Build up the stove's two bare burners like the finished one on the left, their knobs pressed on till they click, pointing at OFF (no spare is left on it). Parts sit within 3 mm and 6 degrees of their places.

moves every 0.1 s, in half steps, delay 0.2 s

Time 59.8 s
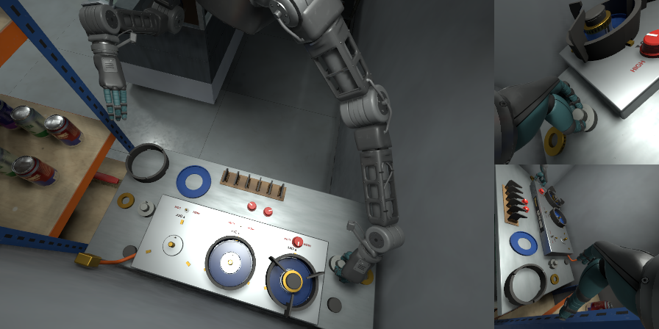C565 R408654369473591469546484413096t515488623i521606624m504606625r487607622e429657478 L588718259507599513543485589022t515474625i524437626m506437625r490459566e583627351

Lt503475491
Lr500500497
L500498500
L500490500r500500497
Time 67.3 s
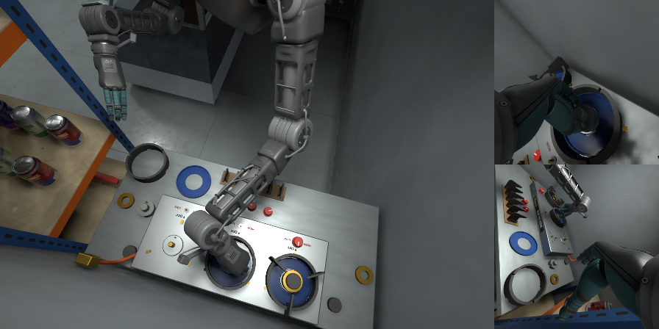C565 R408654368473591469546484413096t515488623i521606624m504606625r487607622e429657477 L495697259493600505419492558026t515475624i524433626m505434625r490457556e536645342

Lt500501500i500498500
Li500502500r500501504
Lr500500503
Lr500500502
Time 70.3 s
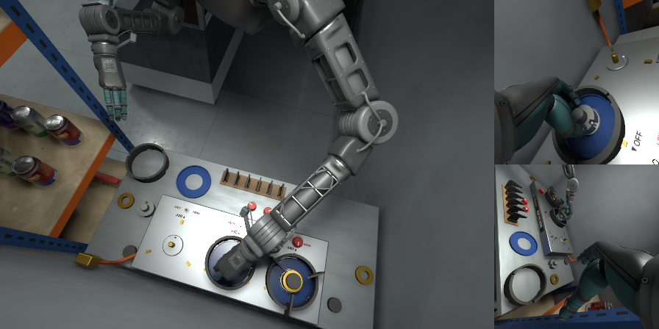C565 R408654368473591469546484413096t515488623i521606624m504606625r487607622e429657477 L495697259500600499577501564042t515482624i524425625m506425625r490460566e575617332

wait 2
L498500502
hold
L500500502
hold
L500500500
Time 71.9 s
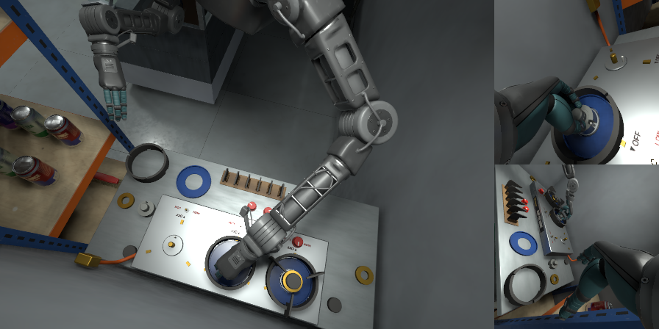C565 R408654368473591469546484413096t515488623i521606624m504606625r487607622e429657477 L495697259500600499577501564026t515475625i524433625m506433625r490460566e575617332

Lt500500499i500505500
Lt501492498i499503499m500504498
Lt502479493i498508497m499511496r500500498
Lt503473491i498511496m499513495r500500497
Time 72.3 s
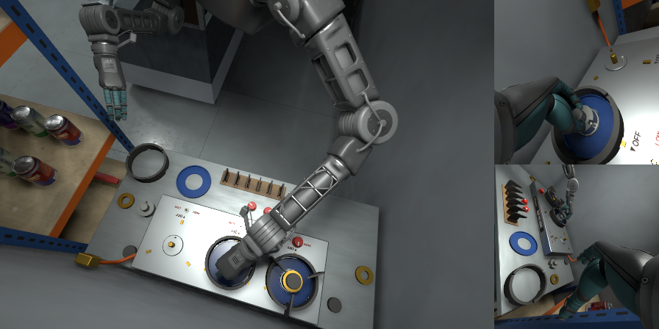C565 R408654368473591469546484413096t515488623i521606624m504606625r487607622e429657477 L495697259500600499577501564023t515474625i524437626m506434626r490460566e575617332

hold
Lt502476492r500500497
Li498511496r500500497
hold
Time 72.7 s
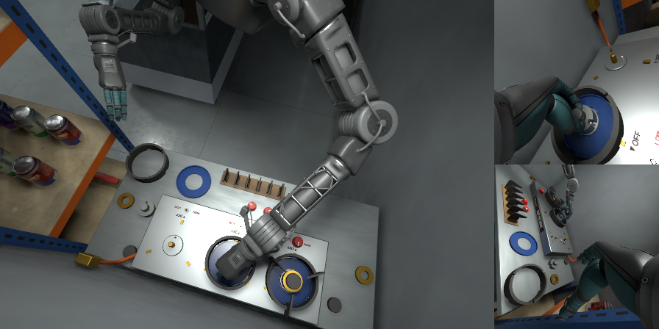C565 R408654368473591469546484413096t515488623i521606624m504606625r487607622e429657477 L495698260500600499577501564019t516471624i524438625m505436625r490460563e575617332

Lt502476491r500500497
hold
hold
L500498498t501476492r500499498
hold
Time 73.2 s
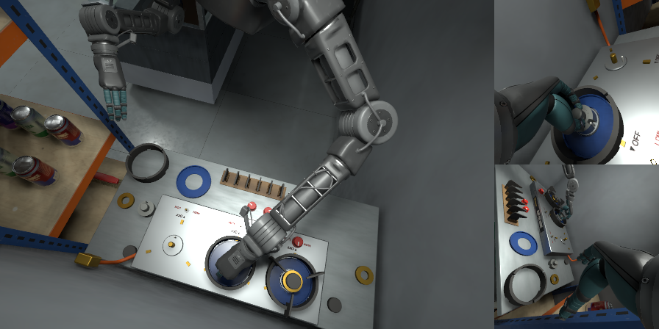C565 R408654368473591469546484413096t515488623i521606624m504606625r487607622e429657477 L495698260500600499577501564019t516471624i523437625m505436625r490460559e575617332

hold
L500498498500498500500r500499499
L500498498500494500500
L500498498500492500500
L502498498500492500500r500499499
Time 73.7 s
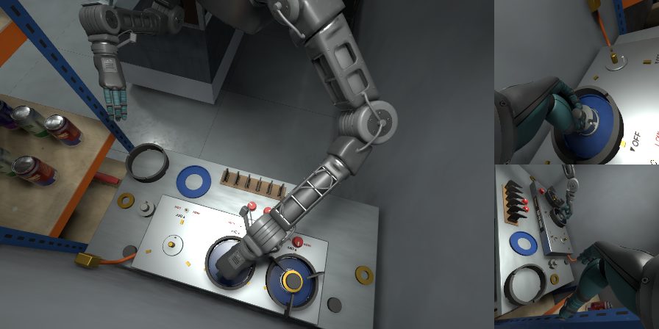C565 R408654368473591469546484413096t515488623i521606624m504606625r487607622e429657477 L495697259500600499576500565019t515471624i523438625m505436625r490458557e575617332

hold
L502500498500498500500t501474491i498512496m500513495
Lt502471489i498514495m500515494
Lt503468487i498516494m500517493
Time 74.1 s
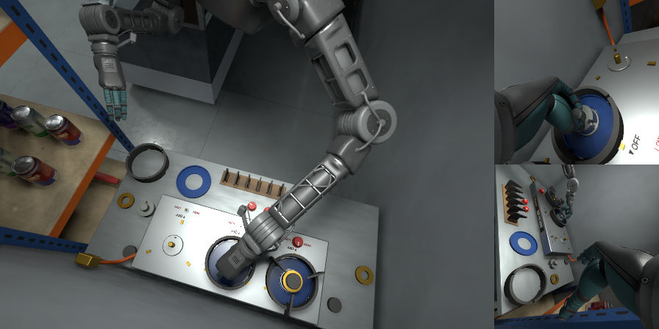C565 R408654368473591469546484413096t515488623i521606624m504606625r487607622e429657477 L495697260500600500573500568019t515471624i523438625m505436625r490457556e575618333

Lt503467486m500517492
L500498498500504500500
L500498498500510500500
L500498498500512500500
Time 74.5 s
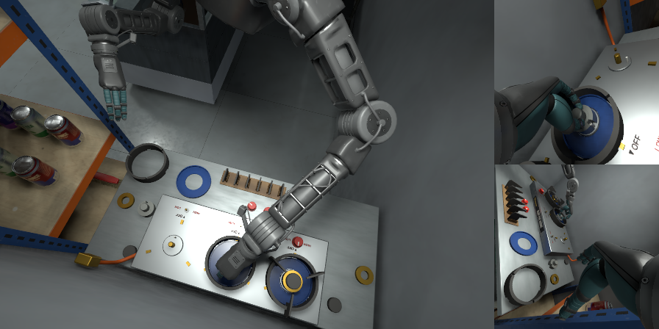C565 R408654368473591469546484413096t515488623i521606624m504606625r487607622e429657477 L495697259500600500573500568019t515471624i524438625m506435625r490457556e575618333

L500498498500512500500
L500498498500512500500
L500498498498512500500
hold
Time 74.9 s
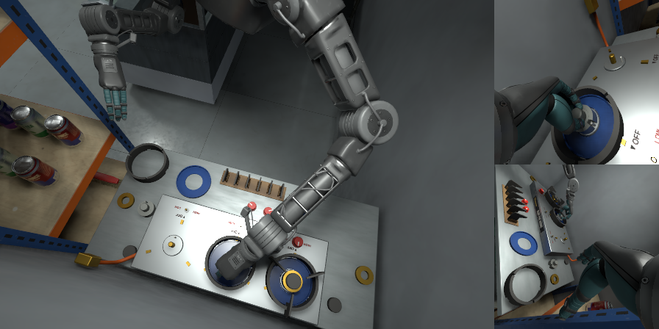C565 R408654368473591469546484413096t515488623i521606624m504606625r487607622e429657477 L495697259500600500579500561019t515471624i524438625m506435625r490457556e575617332

L500498498500502500500
hold
hold
Lt502475491i498512496m499513495
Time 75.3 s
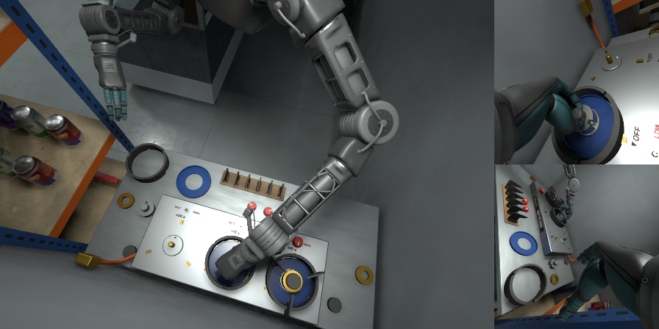C565 R408654368473591469546484413096t515488623i521606624m504606625r487607622e429657477 L495697259500600500582500558019t515471624i524438625m506435625r490457556e575616331

Lt501491498i499504499m500505499
L500500500t500501500i500499500m500499500
Lt500503500i500497500m500497500
Lt500504500i500495500m500495500
Lt500511500i500487500m500488500r500502504
Li499489500m500492500r500501505
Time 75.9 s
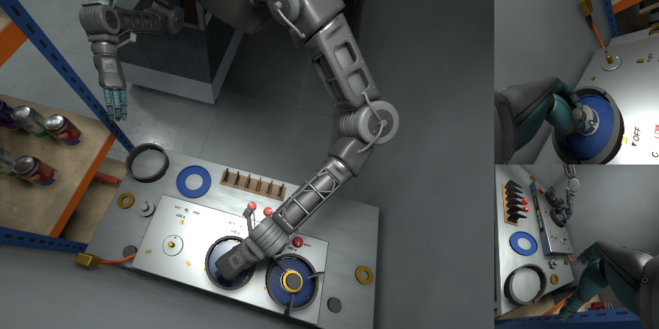C565 R408654368473591469546484413096t515488623i521606624m504606625r487607622e429657477 L495697259500600499582501558023t515473624i525436625m506434626r490457556e575616331

Lt500506500i499493500r500501506
Lt500501500r500501506
Lr500501505
hold
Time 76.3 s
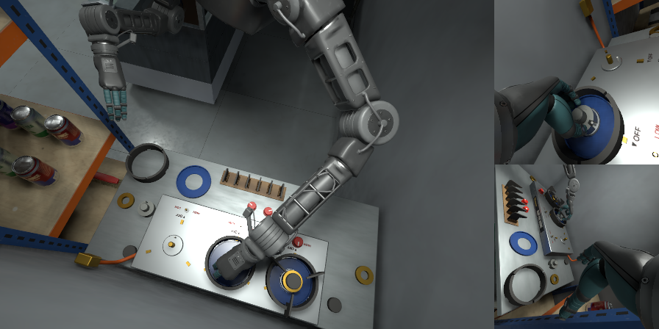C565 R408654368473591469546484413096t515488623i521606624m504606625r487607622e429657477 L495697259500600499582501558043t515483624i524425625m506424626r490458561e575616331

hold
L500488500t500505500i500494500m500495500
L500472500t500516500i500484500m500484500
L500450498
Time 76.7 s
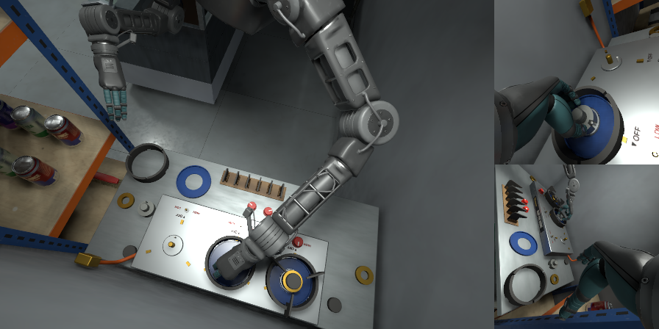C565 R408654368473591469546484413096t515488623i521606624m504606625r487607622e429657477 L495697259500600499582500558043t515482624i524425625m506424626r490459565e575616331

L500430500
L502408500e527428484
L502398500e525410479
L500404500
